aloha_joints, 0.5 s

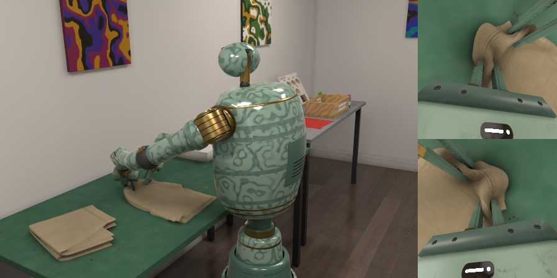R joints 68 10 -76 45 98 -59 -24, 629 -40 21, 23 46 -86, 91 -42 2, 19. L joints 66 7 -65 40 93 -66 -26, 638 52 20, 22 -43 -87, -91 -42 -1, 20. Torso joints 342. Base. Camera -674 1398 764, 52 -81 -27, -84 -54 -3
[1.153, 0.130, -1.129, 0.695, 1.616, -1.147, -0.453, 0.18, 1.189, 0.182, -1.318, 0.792, 1.718, -1.029, -0.415, 0.18, 0.342, 0.000, 0.000, 0.000]

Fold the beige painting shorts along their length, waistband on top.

[1.127, 0.158, -1.143, 0.771, 1.597, -1.143, -0.402, 0.06, 1.177, 0.198, -1.333, 0.846, 1.699, -1.031, -0.369, 0.05, 0.341, 0.000, 0.000, 0.000]
